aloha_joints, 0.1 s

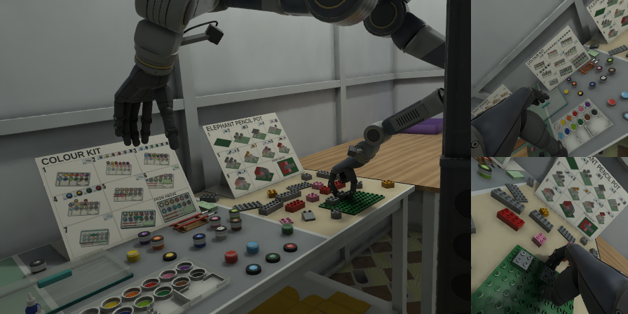R joints 0 -47 13 106 8 -24 5, 229 -284 24, 0 1 -100, 96 -28 0, 36, tips 14 21 124, 24 71 125, 7 72 124, -10 43 56, -22 41 51. L joints -2 102 101 113 -68 -98 -128, 363 400 331, 0 0 -100, -95 30 0, 96, tips 15 12 123, 21 -106 124, 4 -106 125, -13 -107 122, -28 -104 102. Torso joints 731. Base. Camera -95 856 422, 53 -82 -21, -85 -52 -9
[-0.029, 1.784, 1.770, 1.975, -1.185, -1.710, -2.242, 1.00, 0.015, 0.012, 0.123, 0.021, -0.106, 0.124, 0.004, -0.106, 0.125, -0.013, -0.107, 0.122, -0.028, -0.104, 0.102, 0.000, -0.812, 0.223, 1.857, 0.140, -0.417, 0.081, 0.37, 0.014, 0.021, 0.124, 0.024, 0.071, 0.125, 0.007, 0.072, 0.124, -0.010, 0.043, 0.056, -0.022, 0.041, 0.051, 0.731, 0.000, 0.000, 0.000]

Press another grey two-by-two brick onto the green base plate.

[-0.029, 1.784, 1.771, 1.975, -1.185, -1.709, -2.242, 1.00, 0.015, 0.012, 0.123, 0.021, -0.106, 0.124, 0.004, -0.106, 0.125, -0.013, -0.107, 0.122, -0.028, -0.104, 0.102, -0.002, -0.816, 0.226, 1.867, 0.142, -0.423, 0.081, 0.45, 0.015, 0.017, 0.125, 0.024, 0.079, 0.126, 0.007, 0.076, 0.125, -0.010, 0.042, 0.061, -0.022, 0.039, 0.056, 0.731, 0.000, 0.000, 0.000]
